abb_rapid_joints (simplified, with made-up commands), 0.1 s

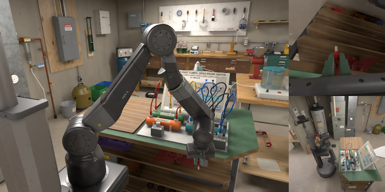R joints 58 48 92 36 37 -108, 339 -390 860, 37 8 -92, -35 94 -6, 12. Torso joints 496. Base. Camera -433 -467 1445, 86 37 -33, 39 -92 -2
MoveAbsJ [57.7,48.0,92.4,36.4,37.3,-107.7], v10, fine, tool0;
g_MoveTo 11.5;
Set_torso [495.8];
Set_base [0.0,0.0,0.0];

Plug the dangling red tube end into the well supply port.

MoveAbsJ [57.6,43.3,92.7,33.3,40.9,-103.6], v300, fine, tool0;
g_MoveTo 0.0;
Set_base [0.0,-0.1,0.0];
